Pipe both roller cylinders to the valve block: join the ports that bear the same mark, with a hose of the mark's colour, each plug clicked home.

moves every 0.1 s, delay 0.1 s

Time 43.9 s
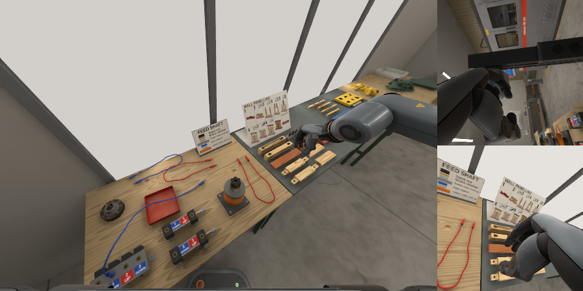C545 R578595342500600500500500600027t517525624i525568624m506569625r485569621e627535244 L391608240574544551435530569014t517475607i526432609m506456575r487460567e382516230

hold
L501500501
R501500500 L502502504502501500500
L503505509504503500500
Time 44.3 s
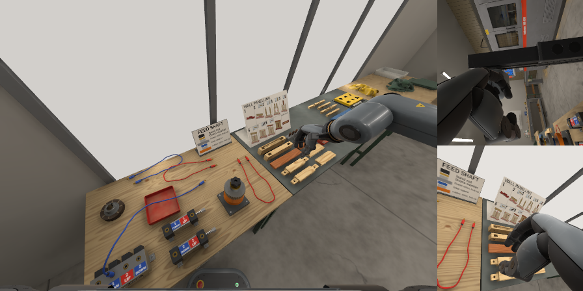C545 R578595342500600500500500600027t517525624i525568624m506569625r485569621e627535244 L391608241574543551435530570014t517475607i526432609m506456575r487460567e381516230

L505508516506504499500
L509511523509506499500
R500500500 L513513530512508500500
L517514537515509500500
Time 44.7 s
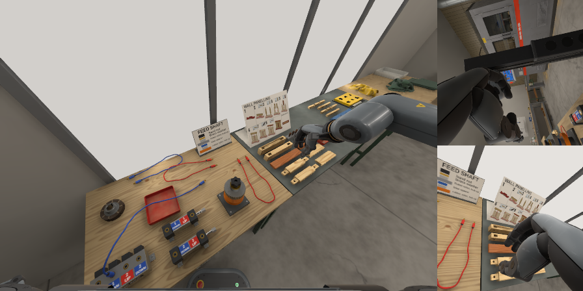C545 R578595342500600500500500600027t517525624i525568624m506569625r485569621e628535244 L395612249579537549441522577014t517475607i526432609m506456575r487460567e380519231

L522514543517510499500
L527513550520511498500
L533510557524512498500
L539504563527512498500
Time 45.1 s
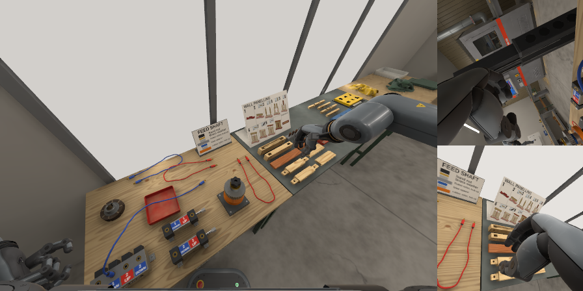C545 R578595342500600500500500600027t517525624i525568624m506569625r485569621e627535244 L406617269587521544455500589014t517475607i526432609m506456575r487460567e377526235

L546498567529511497500
R500500500 L555490571532511496500
L563482575533509497500e497527522
L571474578532505498500e499529524
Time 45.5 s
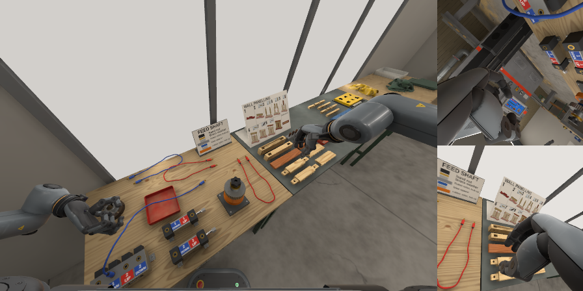C545 R578595342500600500500500600027t517525624i525568624m506569625r485569621e628535244 L428614299595498532470460587014t517475607i526432609m506456575r487460567e374536243

L575469576526498499500e502530527
Re500499500 L570470571515490500500e504527526
L559478562502481501500e505525520
L547487553490475501500e506524517
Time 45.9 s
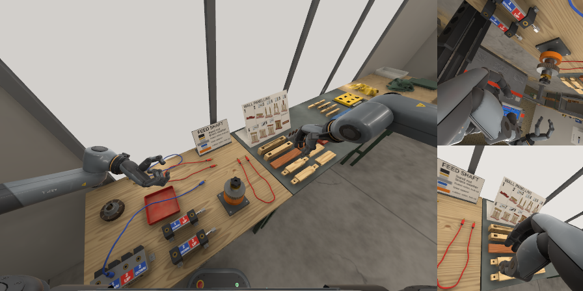C545 R578595342500600500500500600027t517525624i525568624m506569625r485569621e627535244 L459601331593486535465436568014t517475607i526432609m506456575r487460567e375549255

L536495546481471499500e506522513
L527502542474468496500e506521511
L521506537469466493500e507522510
L517508532467465490500e507522507
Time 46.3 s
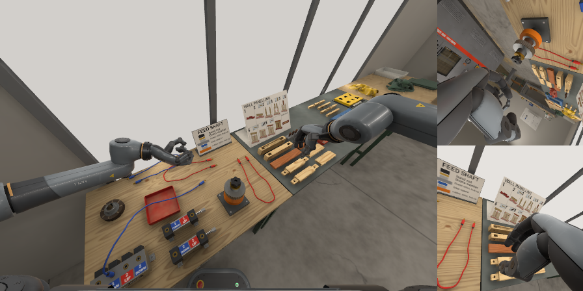C545 R578595342500600500500500600027t517525624i525568624m506569625r485569621e627534244 L474600353569500573434458562014t517475607i526432609m506456575r487460567e378560262

L512508528465464486500e509522508
L510509523464464483500e509522507
L508508518465464480500
L506507514466464477500
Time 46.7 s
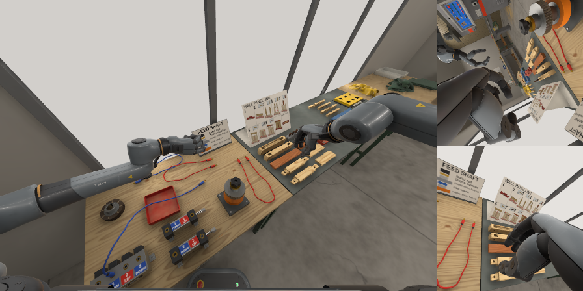C545 R578595342500600500500500600027t517525624i525568624m506569625r485569621e627535244 L478603365528533590404501529014t517475607i526432609m506456575r487460567e382569266

L505506510467465474500e512523505
L503506505469465473500e513521505
L501504503471464472500e513521505
L500504499473464472500e514521504
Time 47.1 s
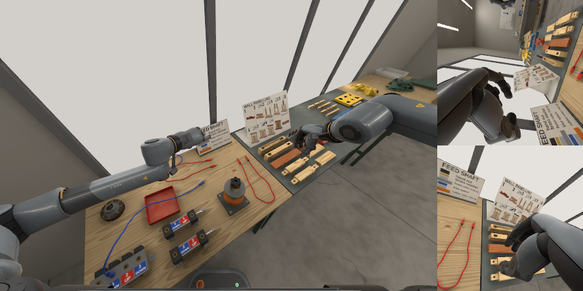C545 R578595342500600500500500600027t517525624i525568624m506569625r485569621e627535244 L479606369504568574413539469014t517475607i526432609m506456575r487460567e387579269

L500503496476465472500e515520504
L498503494478465472500e514519503
L497503492480465473500e514518502
L496502490482466474500e515517502
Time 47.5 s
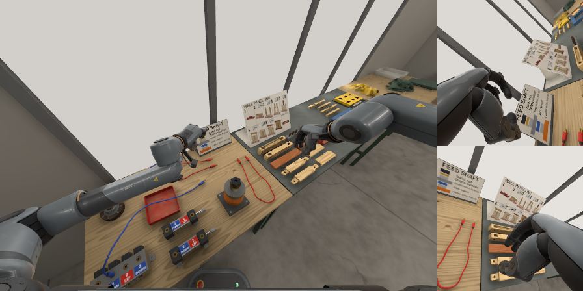C545 R578595342500600500500500600027t517525624i525568624m506569625r485569621e627534244 L479608367506588547464546419014t517475607i526432609m506456575r487460567e393587271

L495502489484467476500e514515502
L494502488486469478500e514514502
L494501488488470480500e514513502
L493501487489471482500e513512502
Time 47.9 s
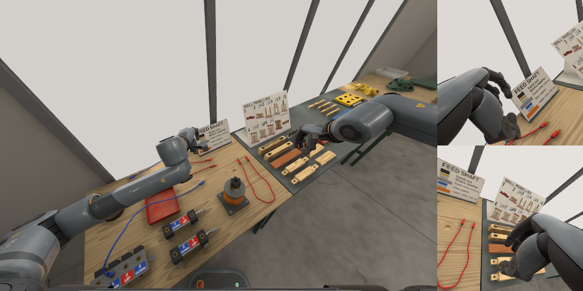C545 R578595342500600500500500600027t517525624i525568624m506569625r485569621e627535244 L477608362520592533521529407014t517475607i526432609m506456575r487460567e399594272

L493501486490473484500e512510501
L493501487492475486500e512509501
L493501488493477489500e511508501
L494501488494480491500e509507501
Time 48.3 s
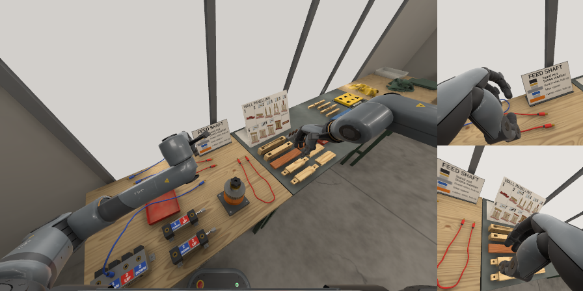C545 R578595342500600500500500600027t517525624i525568624m506569625r485569621e627535244 L475608356530590532561508421014t517475607i526432609m506456575r487460567e405598272

L494501489495483492500e508506501
L494500490496485494500e507505501
L495499492497488495500e506504501
L497499494498491496500e504503500
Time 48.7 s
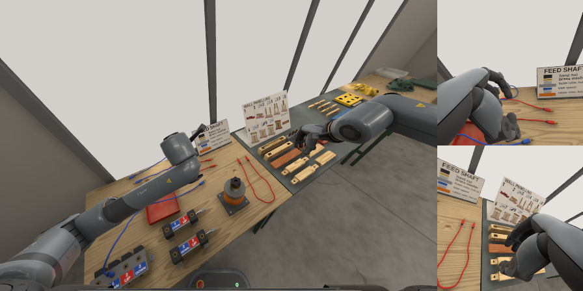C545 R578595342500600500500500600027t517525624i525568624m506569625r485569621e627535244 L472608351532589534579495439014t517475607i526432609m506456575r487460567e408601272

L498500496499494498500e503502500
L499500498499497499500e502500501
L500501499
hold
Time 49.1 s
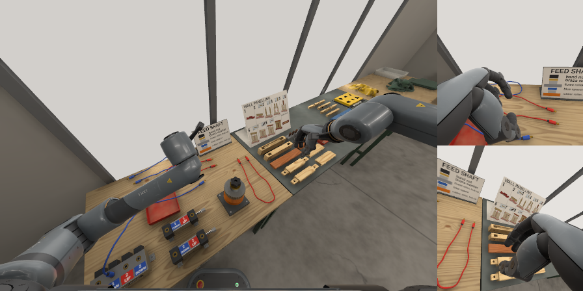C545 R578595342500600500500500600027t517525624i525568624m506569625r485569621e627535244 L471608350533588535583491445014t517475607i526432609m506456575r487460567e410602272

hold
L500502500
R500500500 L500513500
L499527500
L499542500
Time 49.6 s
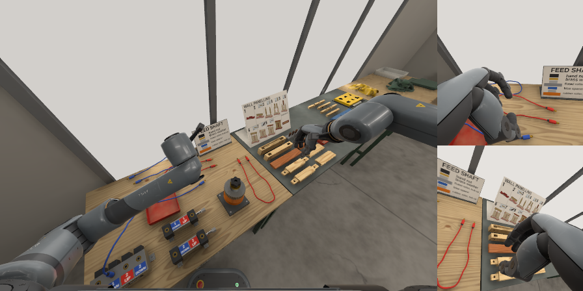C545 R578595342500600500500500600027t517525624i525568624m506569625r485569621e627535244 L471610350532588534583491445014t517475607i526432609m506456575r487460567e409602271

L499553499e495506482
L500557499500499500500e496505484
L499557500e499506486
L500557500e502507487
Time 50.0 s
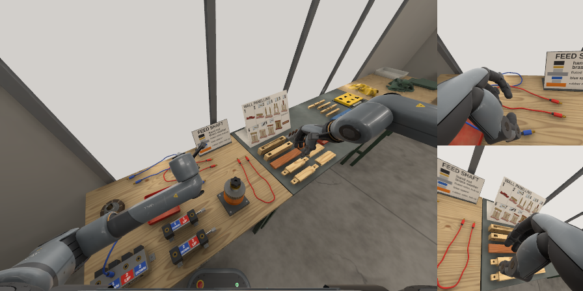C545 R578595342500600500500500600027t517525624i525568624m506569625r485569621e627535244 L471632350532588534583491445014t517475607i526432609m506456575r487460567e408605264

L500557499e504508489
L500557500e507508492
L499555500e509507494
L499544500e508506497
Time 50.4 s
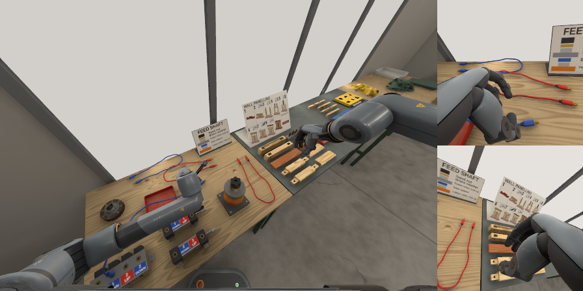C545 R578595342500600500500500600027t517525624i525568624m506569625r485569621e627535244 L471657350532588534583491446014t517475607i526432609m506456575r487460567e410609260

L500531499e506505499
L500516499e504503499
L500505500
hold
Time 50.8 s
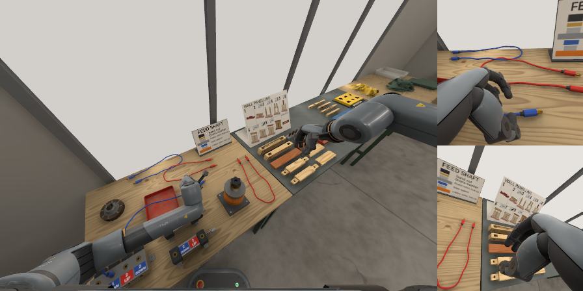C545 R578595342500600500500500600027t517525624i525568624m506569625r485569621e627535244 L471671350532588534583491445014t517475607i526432609m506456575r487460567e412610258

hold
L500499500
hold
L501501502500499500500
L503505505500496500500
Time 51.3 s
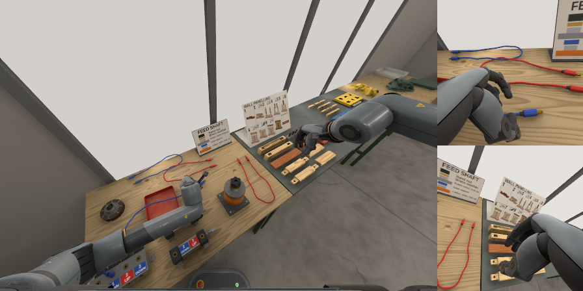C545 R578595342500600500500500600027t517525624i525568624m506569625r485569621e627535244 L471671350532588535583491446014t517475607i526432609m506456575r487460567e413611258

L507509509500494500500
L509512513500495501500
L509515513500497501500
L507519510500498500500
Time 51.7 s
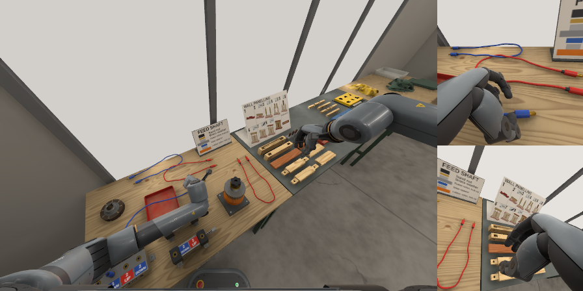C545 R578595342500600500500500600027t517525624i525568624m506569625r485569621e627535244 L474676354529588537587492451014t517475607i526432609m506456575r487460567e419612262

L503518507
L501515503
L501509501
L500504500
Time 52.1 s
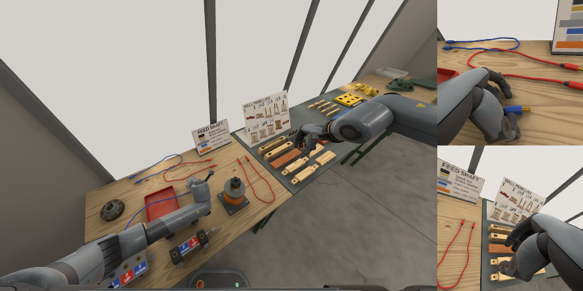C545 R578595342500600500500500600027t517525624i525568624m506569625r485569621e627535244 L476683357529588537588491453014t517475607i526432609m506456575r487460567e425614264

Le498498503
hold
hold
hold
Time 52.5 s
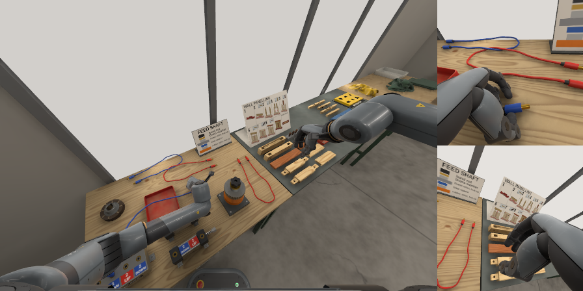C545 R578595342500600500500500600027t517525624i525568624m506569625r485569621e627535244 L475684357528588537588492453014t517475607i526432609m506456575r487460567e425613265

hold
hold
L500501500
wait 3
L500501500t500495500i499505500
hold
hold
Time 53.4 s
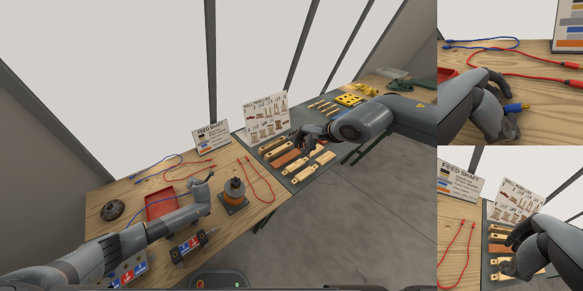C545 R578595342500600500500500600027t517525624i525568624m506569625r485569621e627535244 L475684357528589537588492453014t517475607i526433609m506456575r487460567e425613265

Lt500503500i500505500
Li500505500
Li500505500
Li500505500
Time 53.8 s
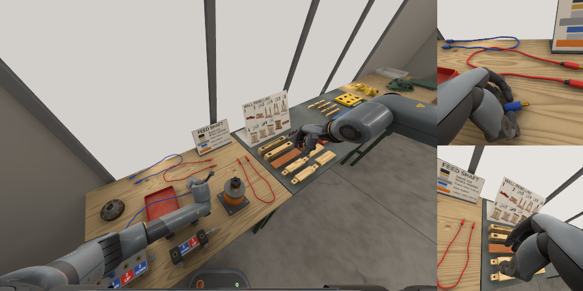C545 R578595342500600500500500600027t517525624i525568624m506569625r485569621e627535244 L475684357528589537588492453009t517473607i525439609m506456575r487460567e425613265

Li500505500
Li500505500
Li500505500
Li500505500
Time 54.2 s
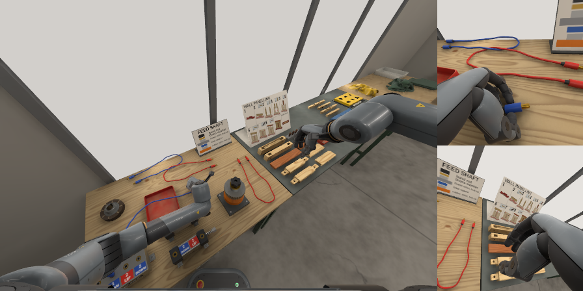C545 R578595342500600500500500600027t517525624i525568624m506569625r485569621e627535244 L475684357528589537588492453008t517475607i525445609m506456575r487460566e425613265

L500501500t500497499i500503498
Lt501489497i499508494m500500497r500499498
Lt502483494i499513490r500500497
Lt502483494i499515490m500500497
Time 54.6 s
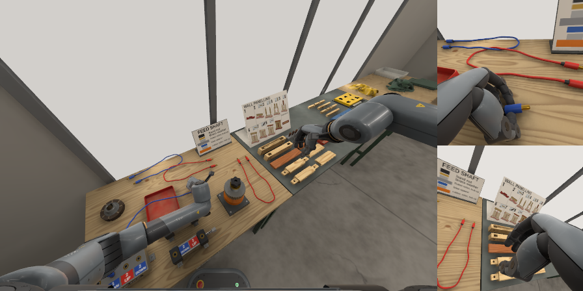C545 R578595342500600500500500600027t517525624i525568624m506569625r485569621e627535244 L475684357528589537588492453005t517473607i524448609m506456574r487460566e425613265

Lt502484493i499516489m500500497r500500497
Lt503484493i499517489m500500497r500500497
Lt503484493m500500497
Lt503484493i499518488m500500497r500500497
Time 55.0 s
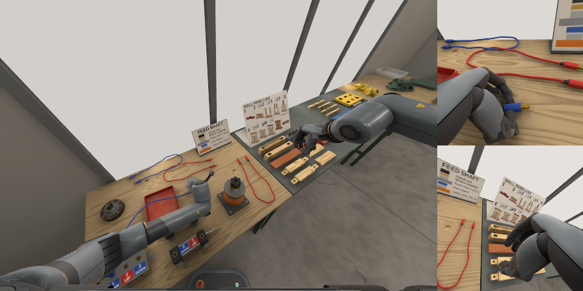C545 R578595342500600500500500600027t517525624i525568624m506569625r485569621e627535244 L476684357529588537588491452002t517470607i524447609m506456570r487459562e425613265

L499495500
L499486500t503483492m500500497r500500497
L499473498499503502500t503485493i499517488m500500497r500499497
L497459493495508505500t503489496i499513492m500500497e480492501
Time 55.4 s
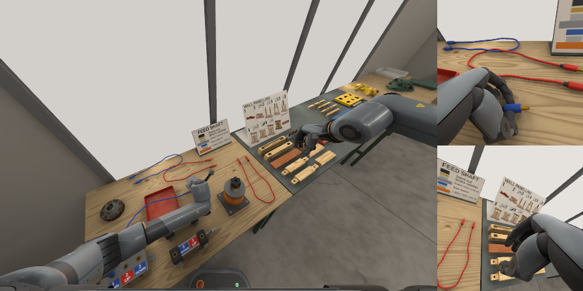C545 R578595342500600500500500600027t517525624i525568624m506569625r485569621e627535244 L475681357528588537588491453002t516470608i524447610m506456567r487459560e424613264

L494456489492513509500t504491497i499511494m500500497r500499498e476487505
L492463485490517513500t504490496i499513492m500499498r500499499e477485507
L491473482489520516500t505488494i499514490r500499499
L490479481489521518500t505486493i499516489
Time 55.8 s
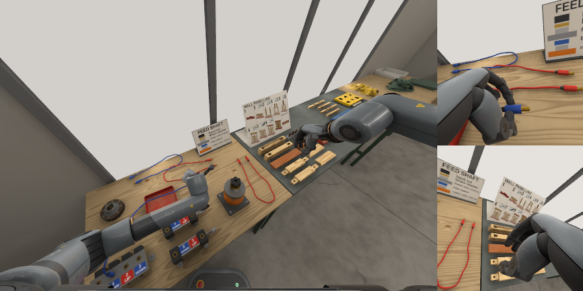C545 R578595342500600500500500600027t517525624i525568624m506569625r485569621e627535244 L473664352522595523579497439002t514470608i524448610m506456563r487458557e415609266

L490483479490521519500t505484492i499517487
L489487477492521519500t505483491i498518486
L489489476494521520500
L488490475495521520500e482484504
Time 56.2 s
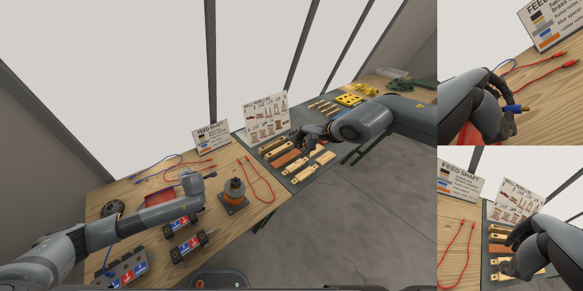C545 R578595342500600500500500600027t517525624i525568624m506569625r485569621e627535244 L468657342499600506555505417002t514470608i524448610m506455563r486457556e407603268

L488492474497521520500t506483492e482483502
L488494474499521520500e484485500
L489495473500521520500
L488496473501520520500t506485493i499517488
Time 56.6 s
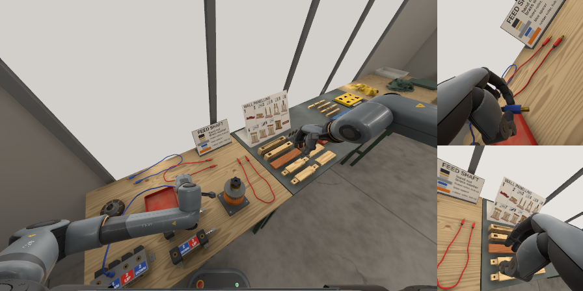C545 R578595342500600500500500600027t517525624i525568624m506569625r485569621e627535244 L462653331470595507523514404002t513470608i524448610m506455563r486457556e399596268

L488496473503520520500t506484492i499517487
L488497473505520519500t506483492i498518487
L488498473507520519500
L488499473508521518500e488486494
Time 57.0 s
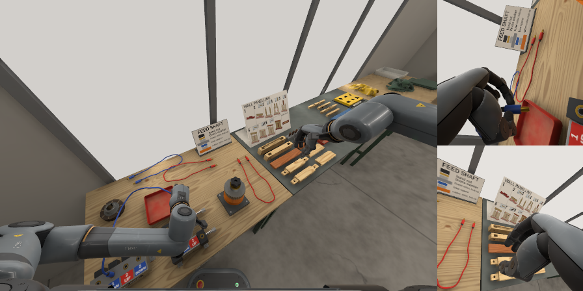C545 R578595342500600500500500600027t517525624i525568624m506569625r485569621e627535244 L456650320448582524487521403002t513470608i524448610m506455563r486457556e393590266

L488500473509521517500e489486494
L488500474511520517500e489488493
L489500474512520516500
L489500475513520515500
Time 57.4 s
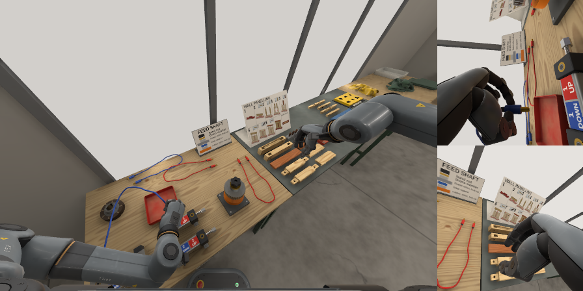C545 R578595342500600500500500600027t517525624i525568624m506569625r485569621e627535244 L450649309440560553452526416002t513470608i524448610m506455563r486457556e387584263

L489500476512517512500
L489500477508512507500
L492500483504506503500
L496500493502502502500t506487494i499515489
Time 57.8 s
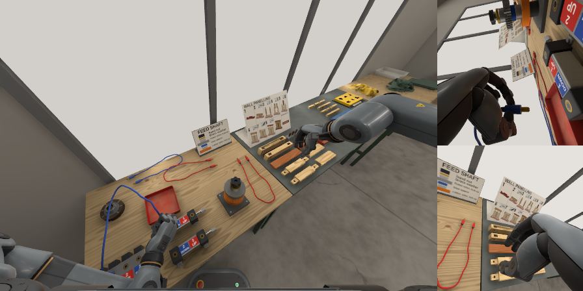C545 R578595342500600500500500600027t517525624i525568624m506569625r485569621e627535244 L446648299448539576428528436002t513470608i524448610m506455563r486457556e384580259

Lt505492497i499511493
Li499510493
hold
L500500500
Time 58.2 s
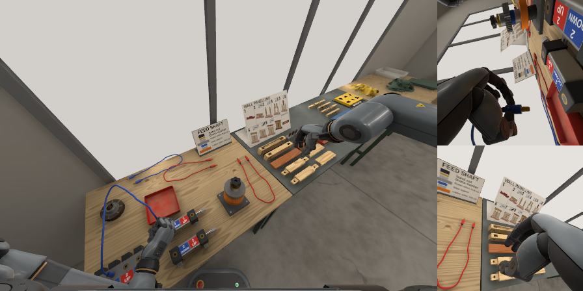C545 R578595342500600500500500600027t517525624i525568624m506569625r485569621e627535244 L445648297449537577427528438002t514470608i524448610m506455563r486457556e383580258

hold
hold
hold
hold
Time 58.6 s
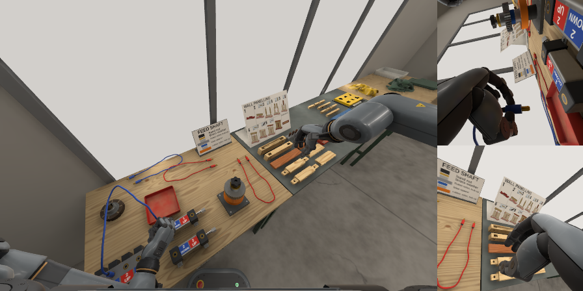C545 R578595342500600500500500600027t517525624i525568624m506569625r485569621e627535244 L445648297449537577427528438003t515470608i524448610m506455563r486457556e383580258

L500506502498500497500
L500513504497500494500
L499519506497500493500e504504504
L499524506497500494500e505506506
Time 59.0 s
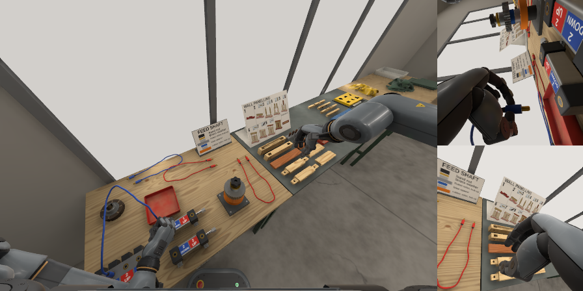C545 R578595342500600500500500600027t517525624i525568624m506569625r485569621e627535244 L445651298450541576428529437003t515471608i524448610m506455563r486457556e383580258

L500522505497500497500t504490495i499511492
L501516502t504489494i499513491
L500508500t504490495i499512492
Lt504492496i499510493
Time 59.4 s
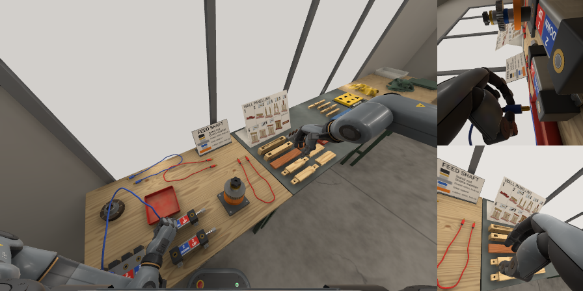C545 R578595342500600500500500600027t517525624i525568624m506569625r485569621e627535244 L445660300453546575430531436002t515470608i524448610m506455563r486457556e386584260

hold
hold
hold
hold
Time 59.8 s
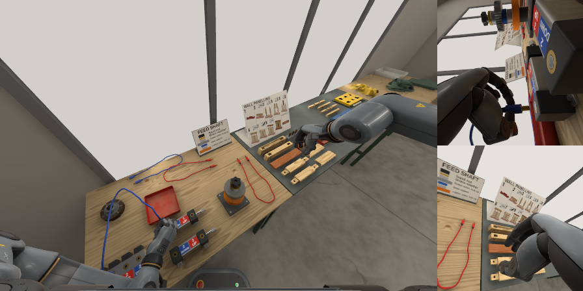C545 R578595342500600500500500600027t517525624i525568624m506569625r485569621e627535244 L445661300453547575430531436003t515470608i524448610m506455563r486457556e386584260

hold
hold
hold
hold
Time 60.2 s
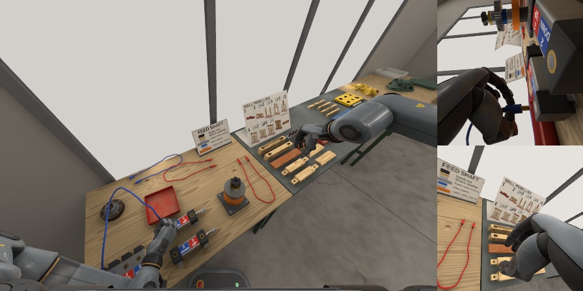C545 R578595342500600500500500600027t517525624i525568624m506569625r485569621e627535244 L445661300453547575430531436003t515470608i524448610m506455563r486457556e386584260

hold
hold
hold
hold
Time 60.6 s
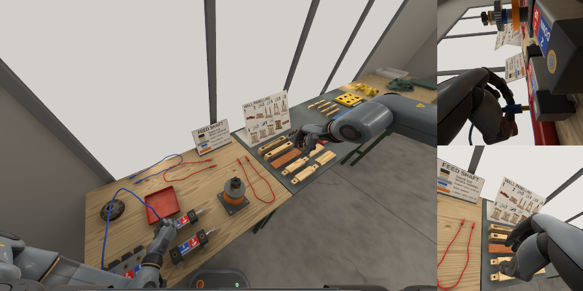C545 R578595342500600500500500600027t517525624i525568624m506569625r485569621e627535244 L445661300453547575430531436003t515470608i524448610m506455563r486457556e386584260

L500502500
L501504499t503492497i499510494
L501504499
L500504499i499509494
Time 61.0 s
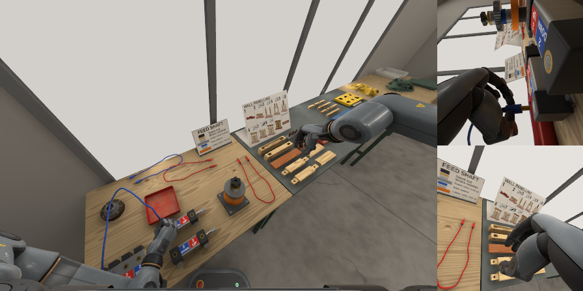C545 R578595342500600500500500600027t517525624i525568624m506569625r485569621e627535244 L445662300453547575430531436003t515471608i524448610m506455563r486457556e386585260

L500504499t503493496
L501504499
L501503498
L500502497t503492496i499511493
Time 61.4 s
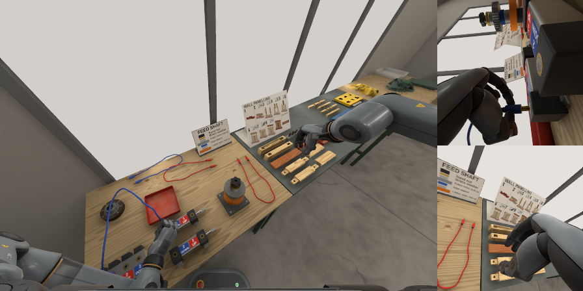C545 R578595342500600500500500600027t517525624i525568624m506569625r485569621e627535244 L445663300453546575430531436002t514470608i524448610m506455563r486457556e387586260

L500503497t504490496i499512492
L500503497t504489495i499513491
L500503497t505488494i499514490
L500504497t505486494i499515489
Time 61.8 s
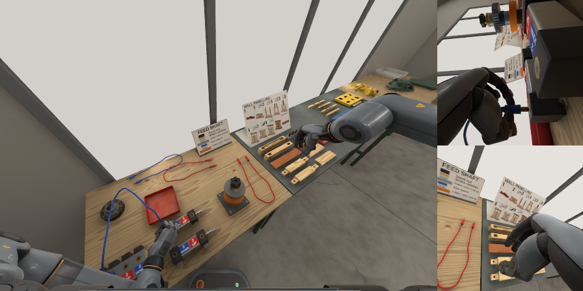C545 R578595342500600500500500600027t517525624i525568624m506569625r485569621e627535244 L446663299453546575430531436002t514470608i524448610m506455563r486457556e387586259

L500505497i499516489
L500500500500500500500t506485493i499517488
hold
hold
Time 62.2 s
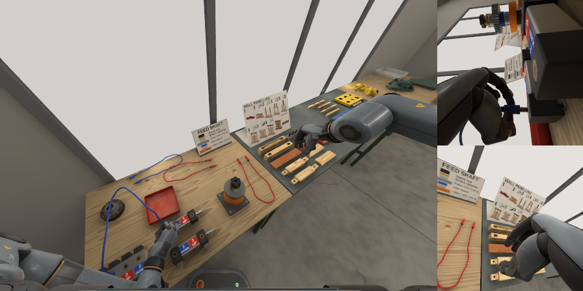C545 R578595342500600500500500600027t517525624i525568624m506569625r485569621e627535244 L446664299453546575430531436002t513470608i524448610m506455563r486457556e387587259

hold
hold
hold
Lt506486494i499516489
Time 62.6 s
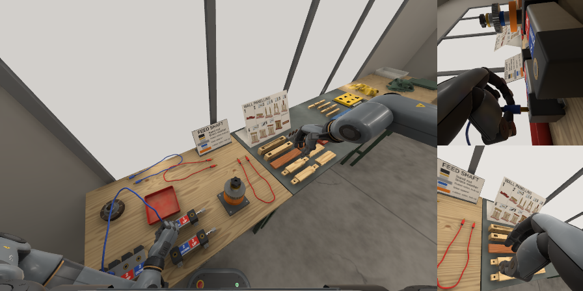C545 R578595342500600500500500600027t517525624i525568624m506569625r485569621e627535244 L446664299453546575430531436002t513470608i524448610m506455563r486457556e387587259

Lt505490496i499512492
Lt505493497i499510494
hold
hold
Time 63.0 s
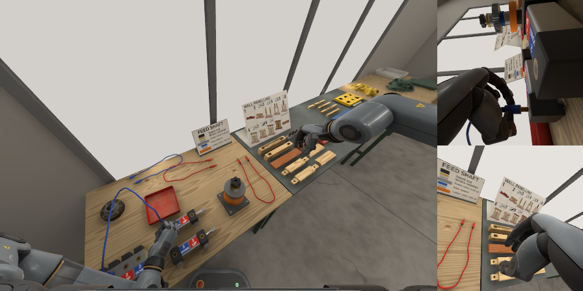C545 R578595342500600500500500600027t517525624i525568624m506569625r485569621e627535244 L446664299453546575430531436002t513470608i524448610m506455563r486457556e387587259

hold
hold
hold
hold
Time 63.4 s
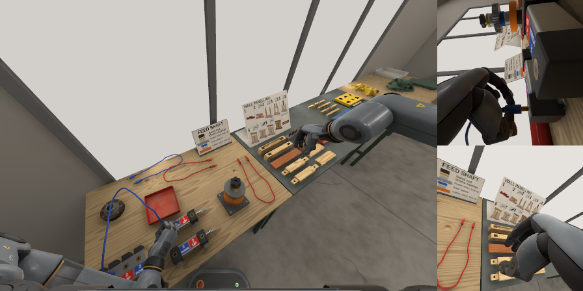C545 R578595342500600500500500600027t517525624i525568624m506569625r485569621e627535244 L446664299453546575430531436002t514470608i524448611m506455563r486457556e387587259

hold
L500497500
L500493501
L500494504
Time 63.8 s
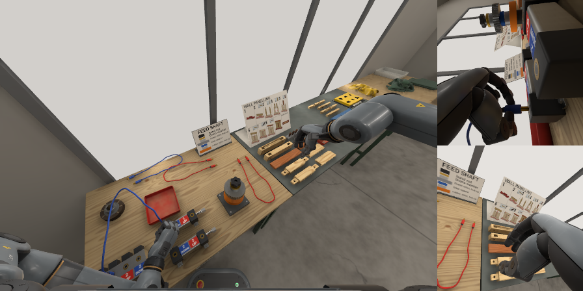C545 R578595342500600500500500600027t517525624i525568624m506569625r485569621e627535244 L446663299453546575430531436002t514470608i524448611m506455563r486457556e387587259

L499497506
L500498505
L500499502
hold
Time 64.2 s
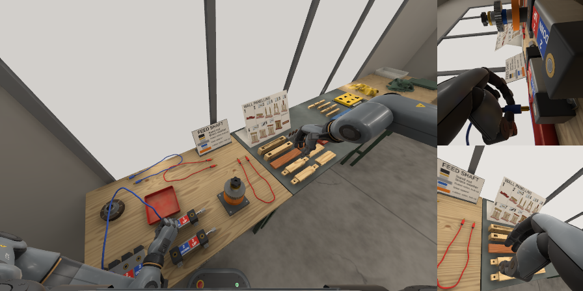C545 R578595342500600500500500600027t517525624i525568624m506569625r485569621e627535244 L446661301453546575430531436002t514470608i524448611m506455563r486457556e386585260

hold
hold
L499502498
L498504497
L499504498
